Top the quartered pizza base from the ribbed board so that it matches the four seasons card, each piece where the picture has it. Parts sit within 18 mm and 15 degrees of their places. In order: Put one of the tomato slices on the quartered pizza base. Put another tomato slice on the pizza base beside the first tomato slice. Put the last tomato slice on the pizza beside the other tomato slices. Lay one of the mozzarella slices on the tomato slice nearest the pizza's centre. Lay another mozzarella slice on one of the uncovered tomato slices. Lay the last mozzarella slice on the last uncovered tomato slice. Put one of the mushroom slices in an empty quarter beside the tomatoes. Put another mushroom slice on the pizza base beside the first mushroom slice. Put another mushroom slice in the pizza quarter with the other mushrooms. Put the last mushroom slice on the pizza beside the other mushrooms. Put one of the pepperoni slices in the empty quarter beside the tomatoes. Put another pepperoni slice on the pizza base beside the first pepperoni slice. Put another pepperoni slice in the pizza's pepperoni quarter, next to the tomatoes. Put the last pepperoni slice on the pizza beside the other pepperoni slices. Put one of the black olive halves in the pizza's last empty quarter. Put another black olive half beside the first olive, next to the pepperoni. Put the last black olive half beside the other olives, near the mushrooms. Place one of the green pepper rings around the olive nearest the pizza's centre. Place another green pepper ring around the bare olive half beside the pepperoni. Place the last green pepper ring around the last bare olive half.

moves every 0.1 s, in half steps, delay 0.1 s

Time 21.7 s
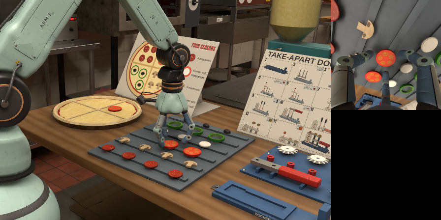C519 R507616518500600500561500579064t500460647i535520647m465520647e455489487

R500516500t500512500i490494500m510494500
R500508500t500503500i497498500m503498500
Rt500506498i492495498m508495498
Rt500510497i488493496m511494496
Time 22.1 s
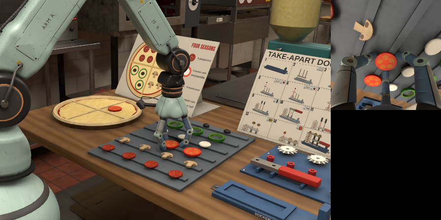C519 R507619518500600500561500579049t500467647i528516647m472516647e457491488

Ri489494496
hold
R500498500
R500482502
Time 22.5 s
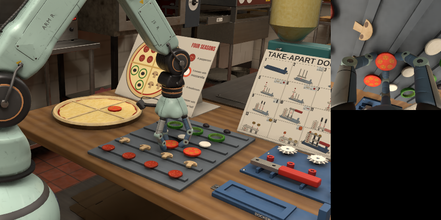C519 R507619518500600500561500579045t500469646i526516646m473515646e457491488

R497464508500502500500t500507498i491494497
R484458527500514502500
R470464552500528502500
R457478571500534500500
